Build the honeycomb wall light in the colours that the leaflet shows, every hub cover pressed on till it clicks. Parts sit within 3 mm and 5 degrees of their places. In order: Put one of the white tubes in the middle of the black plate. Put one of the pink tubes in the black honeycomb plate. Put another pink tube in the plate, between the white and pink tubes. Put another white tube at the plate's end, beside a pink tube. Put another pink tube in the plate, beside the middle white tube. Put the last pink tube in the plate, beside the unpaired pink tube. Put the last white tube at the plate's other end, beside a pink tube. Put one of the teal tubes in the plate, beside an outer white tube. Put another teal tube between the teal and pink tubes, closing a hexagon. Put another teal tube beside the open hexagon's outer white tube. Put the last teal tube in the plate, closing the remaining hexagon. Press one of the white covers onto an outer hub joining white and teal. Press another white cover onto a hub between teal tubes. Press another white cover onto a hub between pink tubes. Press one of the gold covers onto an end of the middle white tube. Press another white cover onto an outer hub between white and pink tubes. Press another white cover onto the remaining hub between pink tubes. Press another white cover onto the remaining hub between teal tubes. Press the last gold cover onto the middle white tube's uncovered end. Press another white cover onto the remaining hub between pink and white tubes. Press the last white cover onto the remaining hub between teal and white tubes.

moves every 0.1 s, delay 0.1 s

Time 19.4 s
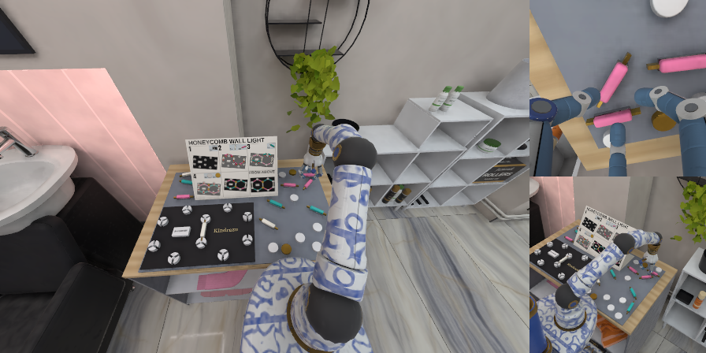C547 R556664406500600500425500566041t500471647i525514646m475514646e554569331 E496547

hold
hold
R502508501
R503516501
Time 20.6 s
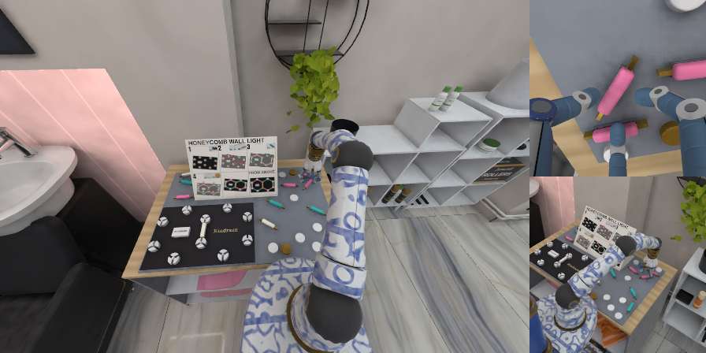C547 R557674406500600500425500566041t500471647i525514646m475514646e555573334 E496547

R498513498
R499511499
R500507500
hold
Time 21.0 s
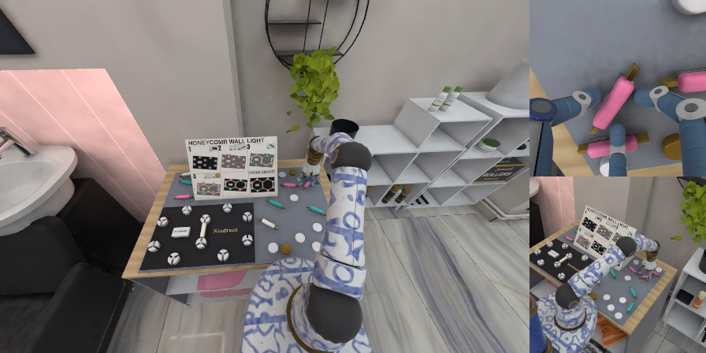C547 R556678406500600501424500565041t500471647i525514646m475514646e555575334 E496547

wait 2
Rt500504499i498499500m502499500
Rt500510499i493496500m507496500
Rt500512499i490494500m510494500
R500500500t500503499i496498499m503498499
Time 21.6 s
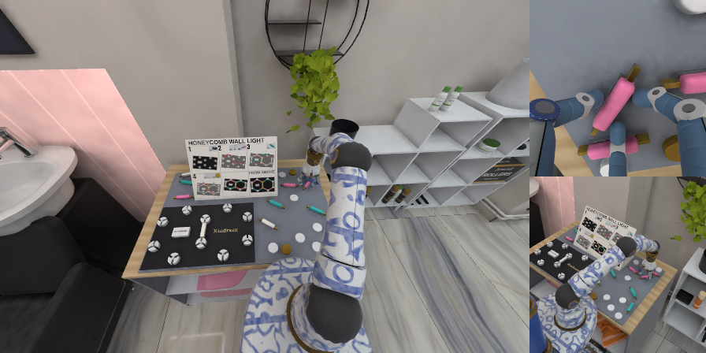C547 R556679406500600501424500565032t500477646i521512647m479512646e555575335 E496547

Rt500505498i493496497m507496497
Rt500506497i494496496m506496496
hold
Rt500506498i497496499m503496499
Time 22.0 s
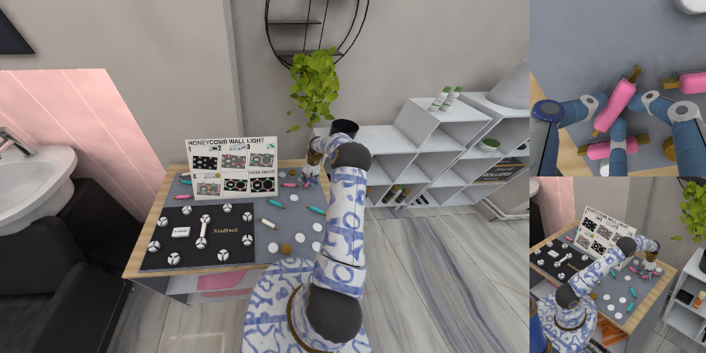C547 R556679406500600501424500565022t500480646i516510645m484510645e555575335 E496547

hold
hold
hold
R500490500
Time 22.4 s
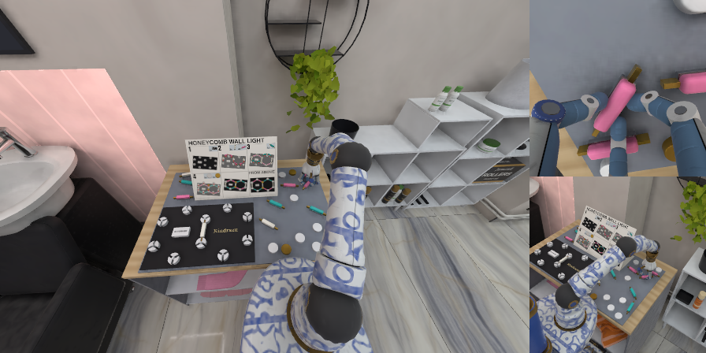C547 R556679406500600501424500565022t500480646i515510645m485510645e555575335 E496547

R499480498i498495498m502496498
R492473492
R484471485499501500500
R473479475499502500500t500507497m501495499
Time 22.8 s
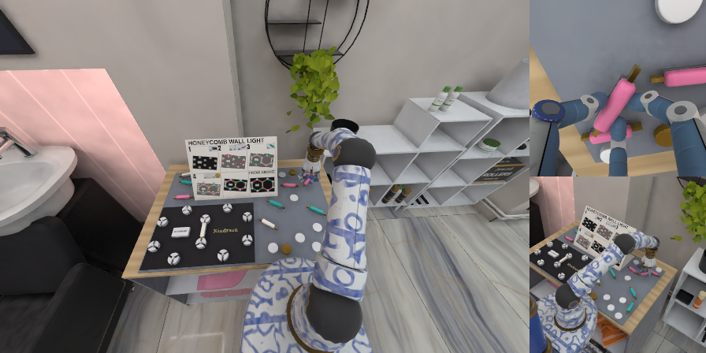C547 R554670403500600501424500565021t500480646i515509645m485510645e554570332 E496547

R466491466499503500500
R463497463499503500500
R462499463499503500500t500506498i499495499
R462499463499503500500i496497498m505497498
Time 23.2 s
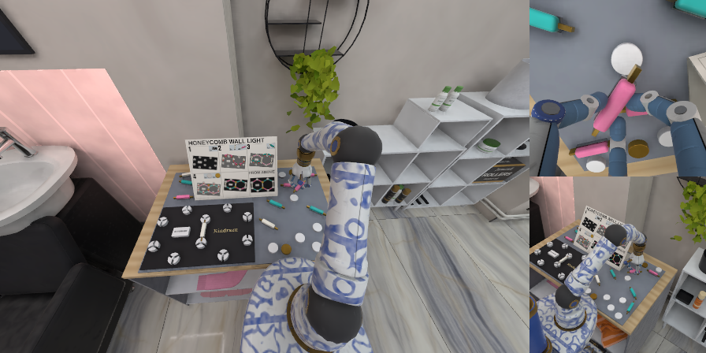C547 R537666386501600500428500569022t500480646i515509645m484509645e545554321 E496547

R462499463498503500500
R462500463498504500500
R462500463499504500500
R462500463499504500500m502496498
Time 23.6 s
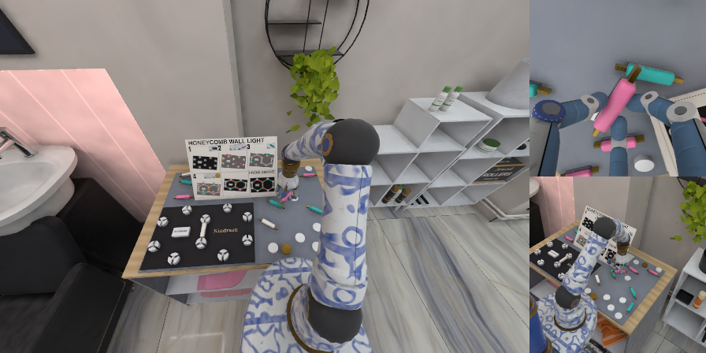C547 R523666372501600499431502572021t500480646i515510645m486510645e539548315 E496547

R462500463498504500500
R462500463498504500500
R463499463499504499500
R463499463499504499500
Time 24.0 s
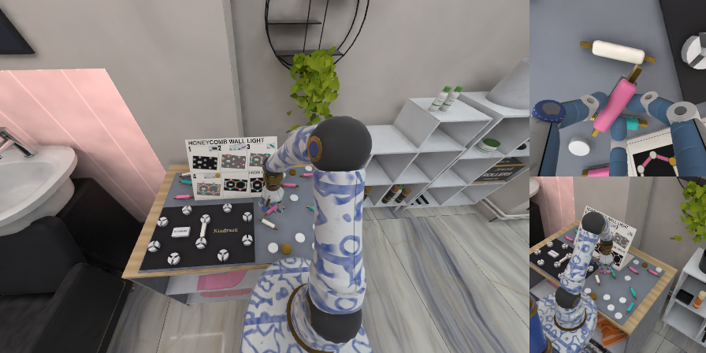C547 R506665355502600498436503577021t500480646i515510645m486510645e530543308 E496547

R462500464498503500500
R463500464498503500500
R463500463499503500500
R462499463499503500500m503497498
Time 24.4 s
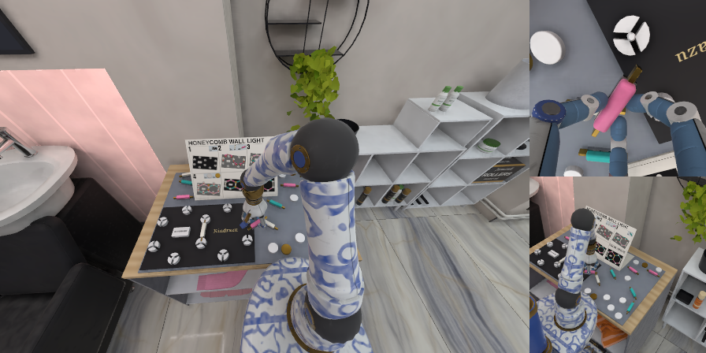C547 R489665338503600497440505580021t500480646i515510645m485510645e522540301 E496547

R463500464499503500500
R467502468499502500500
R472504472499502500500
R481509481
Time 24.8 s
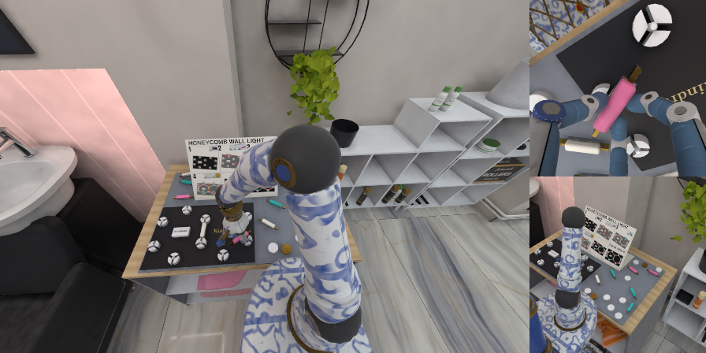C547 R474666323504600496443506582020t500480646i515510645m486510644e514540296 E496547

R489513489
R495508496
R499502499
hold
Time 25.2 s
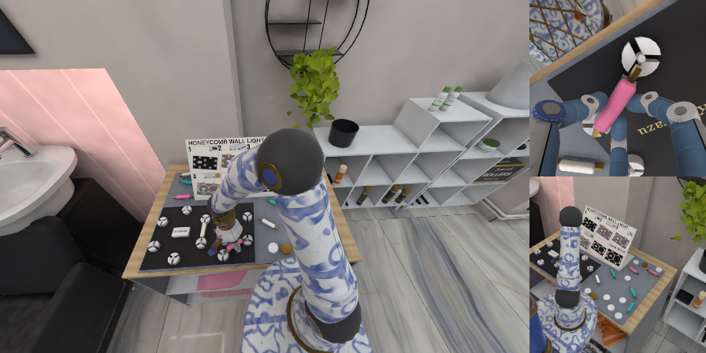C547 R469670319504600495444506583020t500480646i515510645m486510644e509542297 E496547

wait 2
R501502501
R501504501
R500505501
R500505500
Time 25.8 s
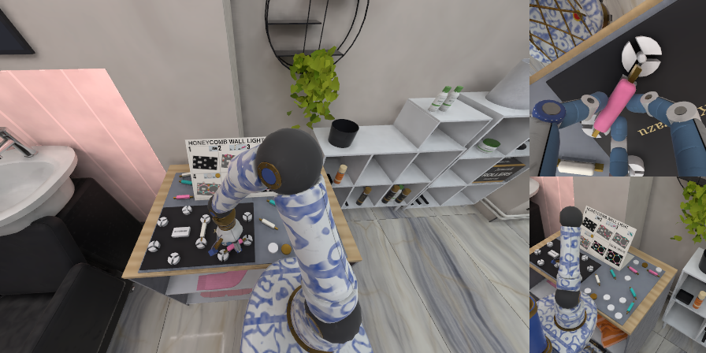C547 R470671319504600495444506583020t500480646i515510645m486510644e508542298 E496547

R500505500
R500505500
R500505500
R500505500
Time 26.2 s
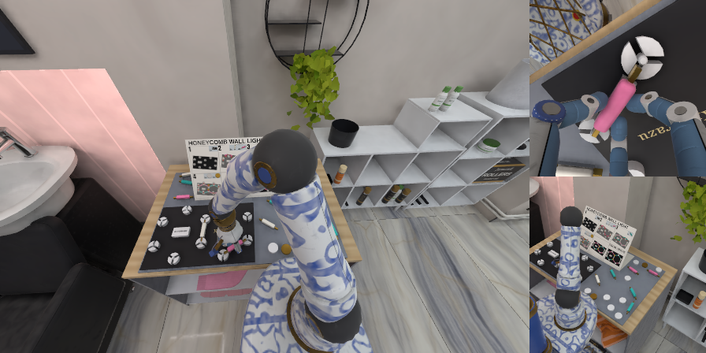C547 R469673319504600495444506583020t500480646i515510645m486510644e507543299 E496547

R501505500
R501505500
R500505500
R500504500
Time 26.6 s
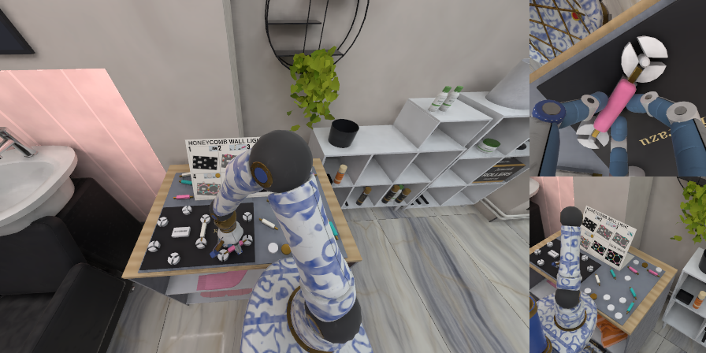C547 R470676319504600495444506583020t500480646i514510645m486510644e506544300 E496547

R500502500
hold
hold
Rt500504498i498497498m501497499
Rt500499499i503500500m497500501
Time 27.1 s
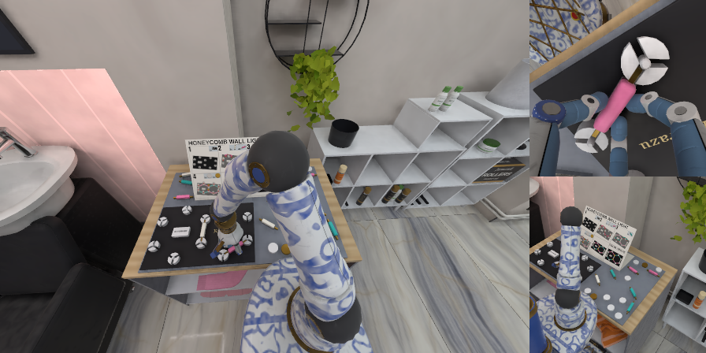C547 R469677319504600495444506583020t500480646i514510645m486510644e505545301 E496547

Rt500493500i508503501m491503502
Rt500492500i510504502m490504502
Rt500493501i510504502m490504502
R500500500i505502501m495503501
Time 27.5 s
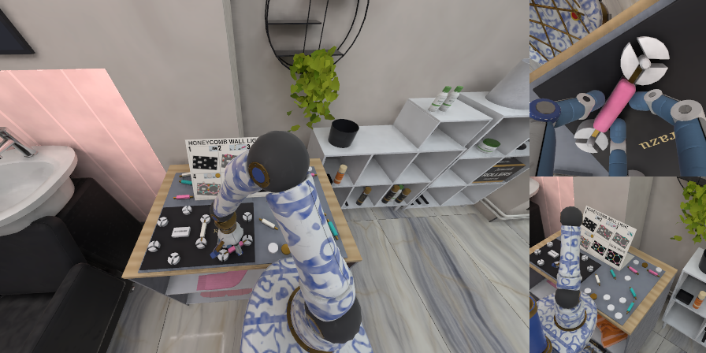C547 R470677319504600495444506583035t500473646i522513646m478513646e505545301 E496547

Rm498501500
hold
R501495500
R501486501
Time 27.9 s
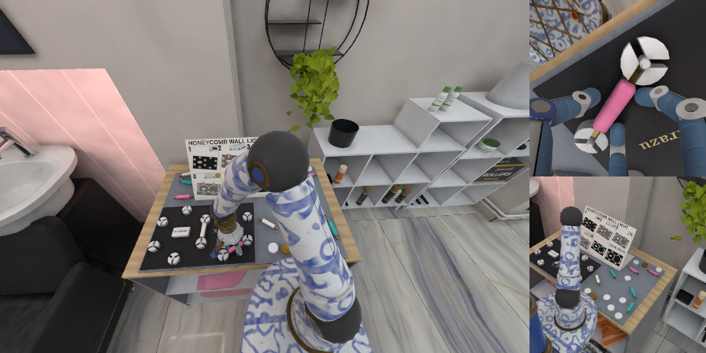C547 R469677319504600495444506583041t500471647i525514647m475514646e505545301 E496547

R506478506500501500500
R514474514
R524478525500502500500
R534487535500503500500
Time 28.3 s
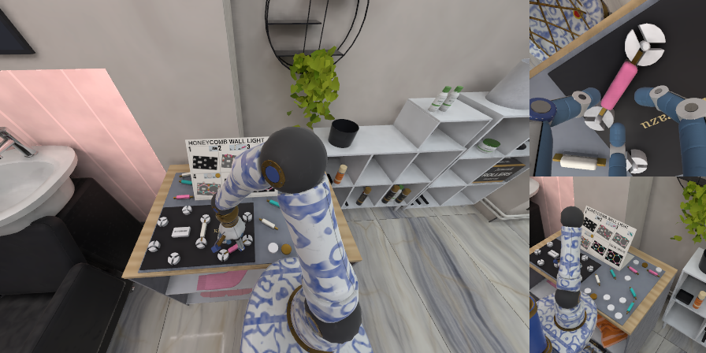C547 R474667324503600496445506583041t500471647i525514647m475514646e514540297 E496547

R540493542500503500500
R542496544501504500500
R543497544501505500500
R543498544501506500500
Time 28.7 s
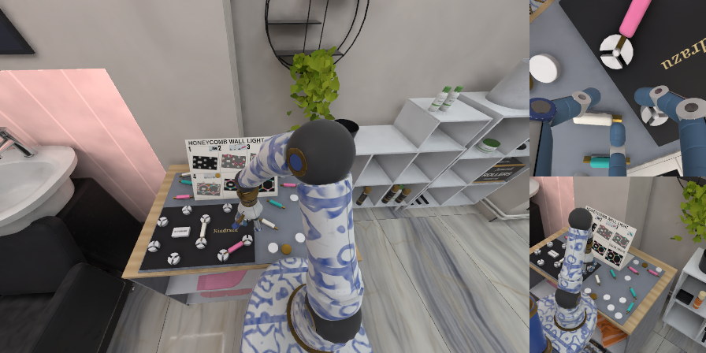C547 R489664340502600496449505586041t500471647i525514647m475514646e521540301 E496547

R542498544502506500500
R542499544502506499500
R542499545502506499500
R542500544501506500500
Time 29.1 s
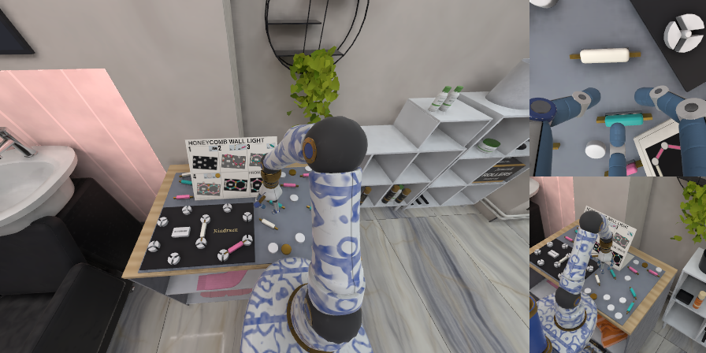C547 R510663362502600497458504591041t500471647i525514647m475514646e530545310 E496547

R542501544501506500500
R541501545502506500500
R540501545502506500500
R541502545502506500500
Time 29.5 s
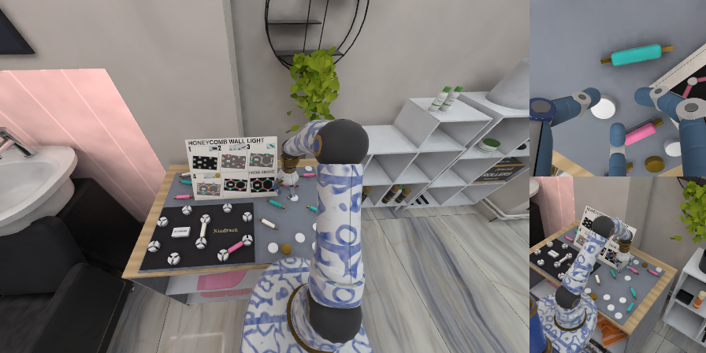C547 R527664380501600497466503594041t500471647i525514647m475514646e536550318 E496547

R540502545502505500500
R540502546502505500500
R539502546502505500500
R536503546501505500500
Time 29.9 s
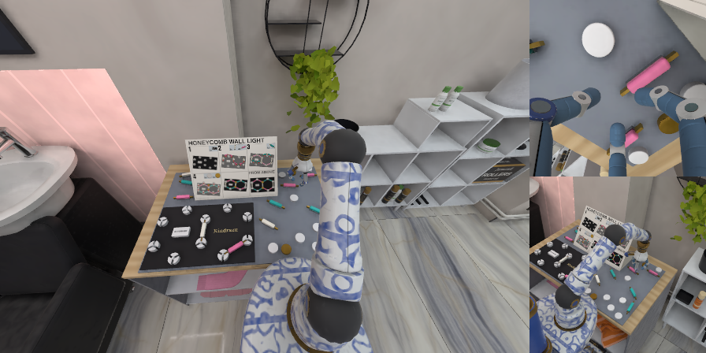C547 R545664400500600498473502596041t500471647i525514647m475514646e544563329 E496547

R531506542501504500500
R524511535
R517514525502501500500
R510518516
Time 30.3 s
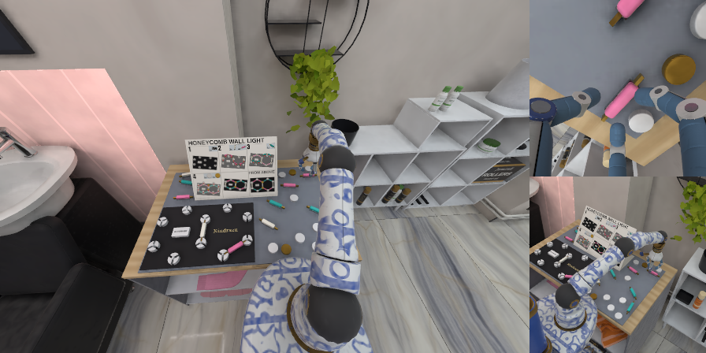C547 R559667418500600499479501598041t500471647i525514647m475514646e550585340 E496547

R504514509501501500500
R501506503
R500501501
hold
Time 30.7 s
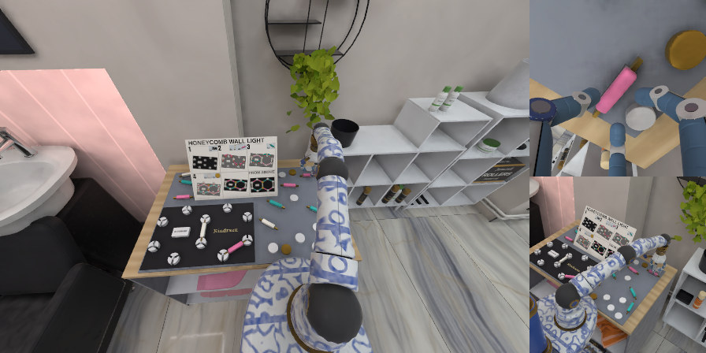C547 R562673422499600500480500598041t500471647i525514647m475514646e551596343 E496547

hold
R499505499500506499500
R499511499501512499500
R499513500501509499500
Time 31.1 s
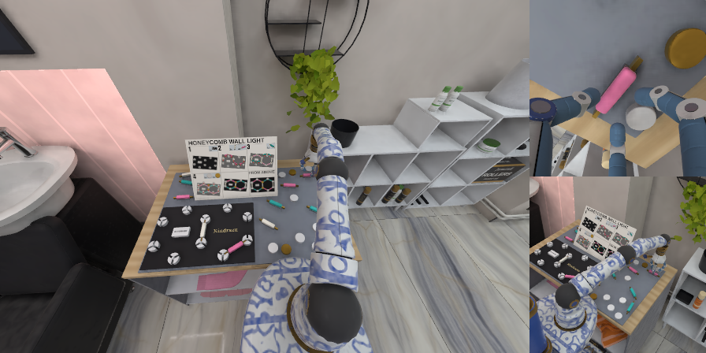C547 R562674423500600500484500599041t500471647i525514647m475514646e551596343 E496547

R500512500
R500508500
hold
hold
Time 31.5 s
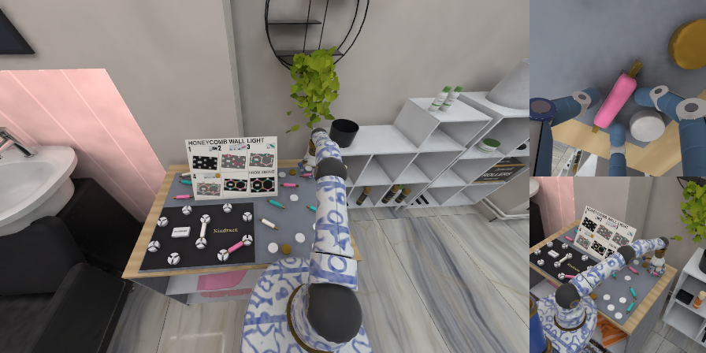C547 R562679422501600501492500600041t500471647i525514647m475514646e550597344 E496547

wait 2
Rt500506500i495498500m504498500
Rt500512500i490495500m509495500
Ri490495500m510494500
Rt500504498i495497498m505497498
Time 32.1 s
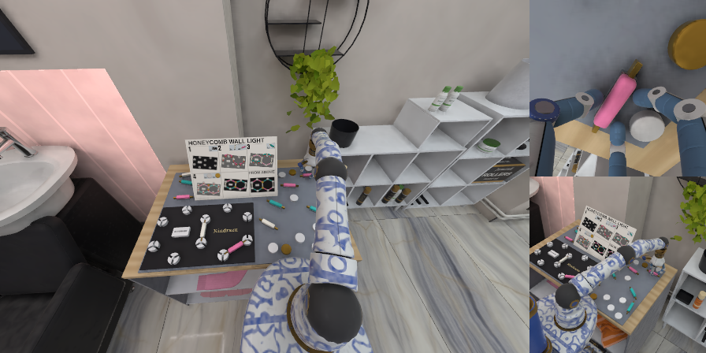C547 R562679423501600501492499600033t500476647i521512647m478513646e550597344 E496547

Rt500506497i493495496m507495496
hold
Rt500507497m505496498
hold
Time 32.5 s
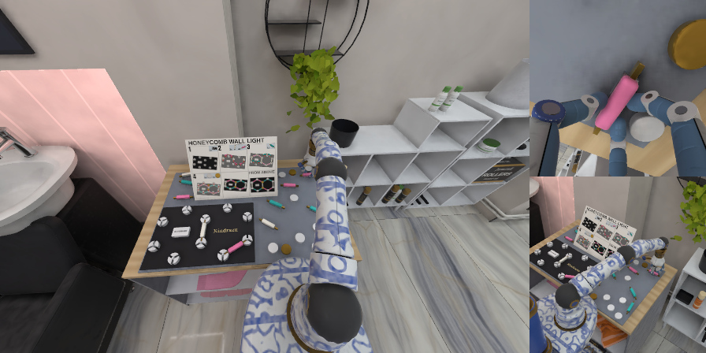C547 R562679423501600501492499600022t500480646i515510645m484510645e550597344 E496547

Rt500507497m503496499
Ri497495499
hold
R500495500
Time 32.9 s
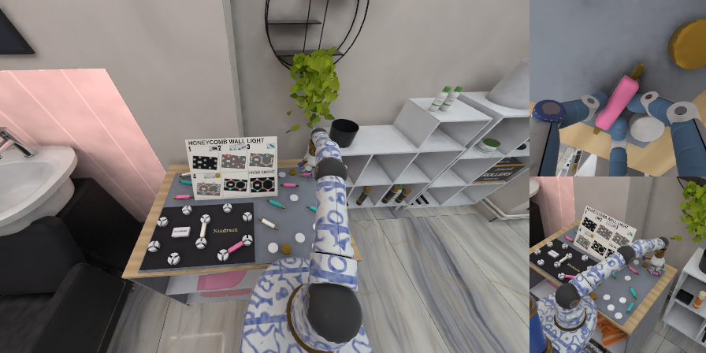C547 R562679423501600501492499600021t500480646i515510645m485510645e550597344 E496547

R500485499
R496476494
R490469486i498494498m502495499
R482471474
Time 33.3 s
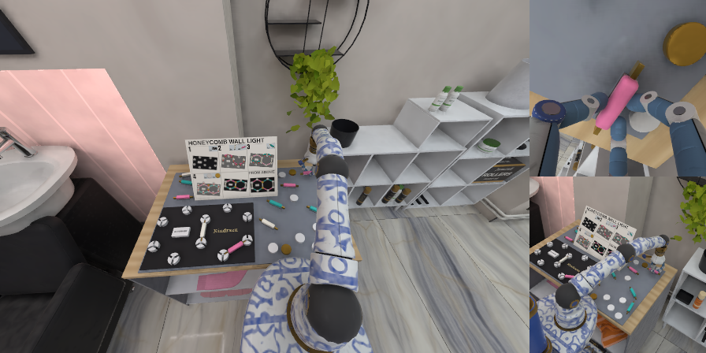C547 R561673421501600501492499600021t500480646i515510646m485510645e550591342 E496547

R473480460
R465489452
R461494451499501501500e486454470
R458496453498503501500m501494498e485464473
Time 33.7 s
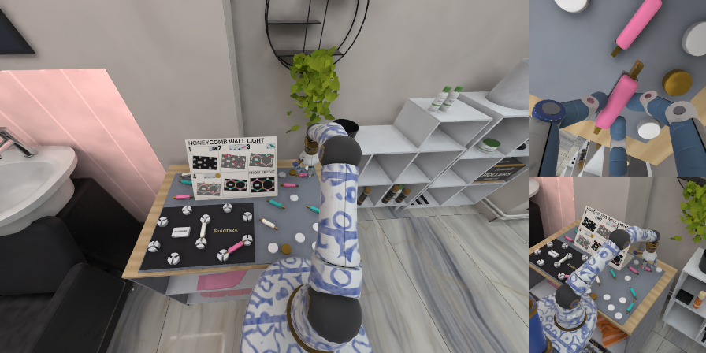C547 R550664406501600502492499600021t500480646i515509646m485510646e545566331 E496547

R456498455498504500500
R453499457498506500500
R452499458498507501500
R453500460498507501500
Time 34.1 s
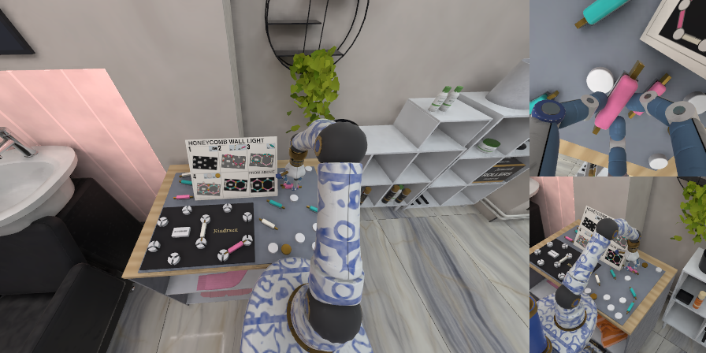C547 R530663385501600500498500600021t500480646i515509646m484509645e536552319 E496547

R451501460498508501500
R452501461498509501500
R451501460498509500500
R452501460499509500500
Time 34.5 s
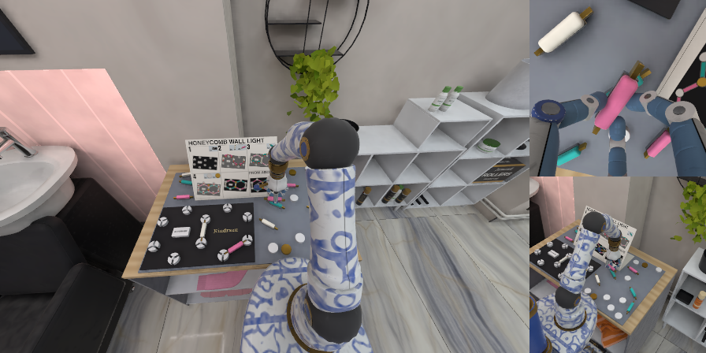C547 R507663365500600499512501599021t500480646i515509646m484509645e524544308 E496547

R451501460499509501500
R451501461498509501500
R452502461498509500500
R452502461498509500500
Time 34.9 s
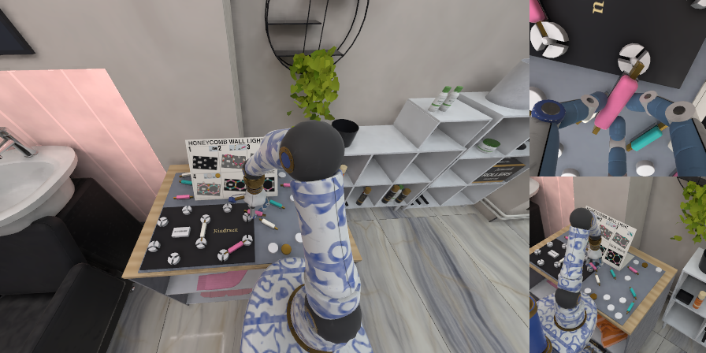C547 R485664347500600497526503597021t500480646i515509646m484509645e514542301 E496547

R451502460498509501500
R453502462499508501500
R454502463499506501500
R457503466499505501500
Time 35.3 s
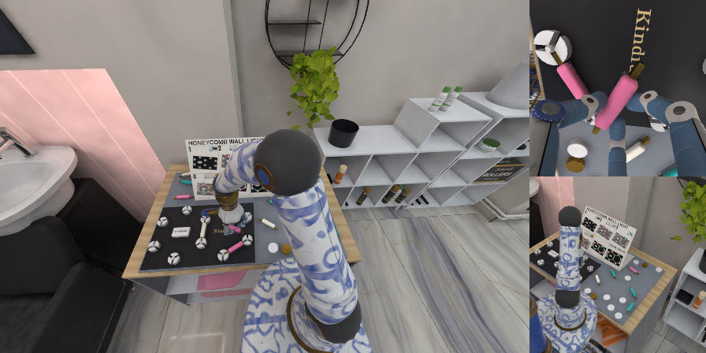C547 R466665331500600496537504593021t500480646i515509646m484509645e507542296 E496547

R464504471499504500500
R473508478499503500500
R484513487
R492512494500501501500
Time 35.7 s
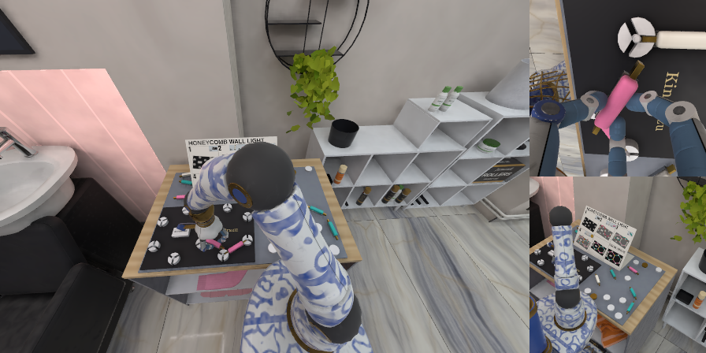C547 R450667318500600495543505590021t500480646i515509646m484509645e498545293 E496547

R498505498
hold
hold
hold
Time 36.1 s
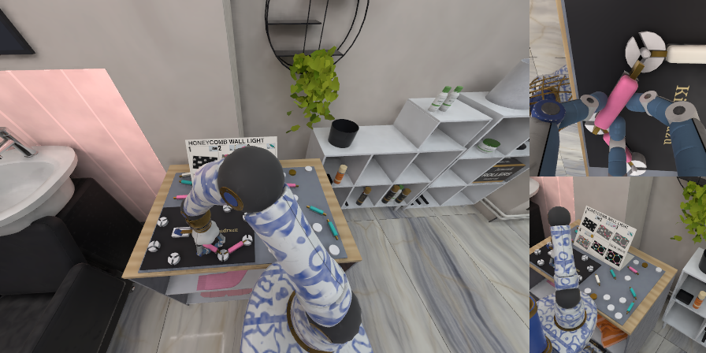C547 R448670317499600495543505590021t500480646i515509646m484509645e495546293 E496547

R500501501
R500502503
R500503503
R501504501
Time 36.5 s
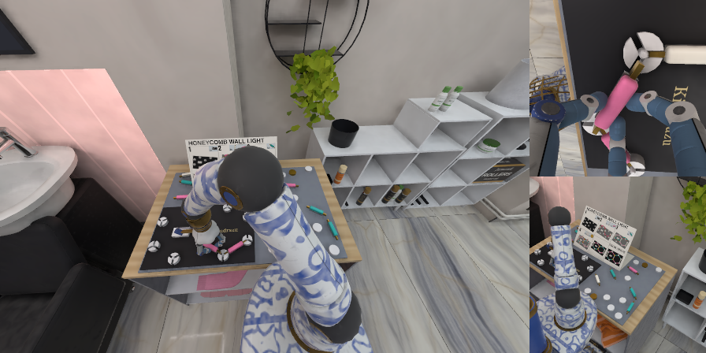C547 R448671317499600495543505590021t500480646i515509646m484509645e495547293 E496547

R501505500
R500505500
R500505500
R500505500
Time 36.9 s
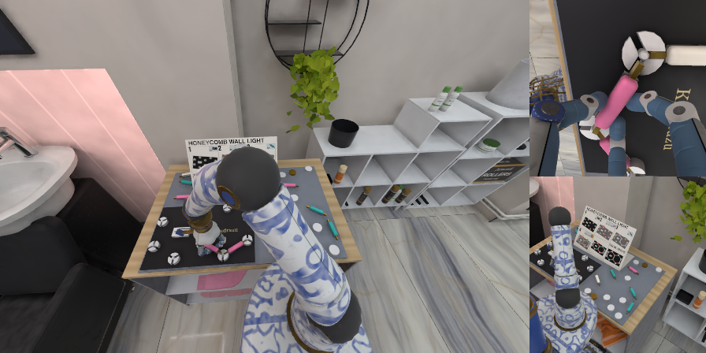C547 R448673317499600495543505590021t500480646i515509646m484509645e494548294 E496547

R500505500
R500505500
R500505500
R500505500
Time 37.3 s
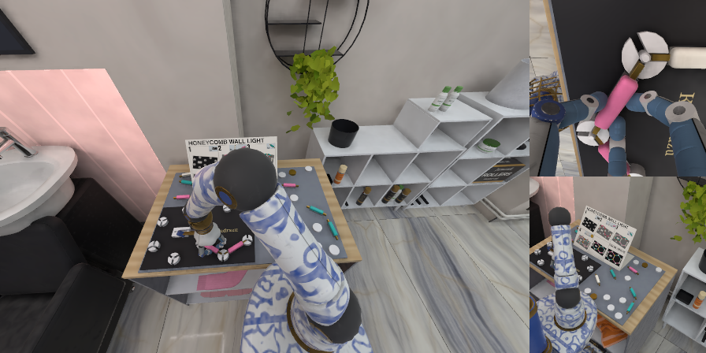C547 R448676317499600495543505590021t500480646i515509646m484509645e493549295 E496547

R500504500
hold
hold
Rt500506498i499496499m500497499
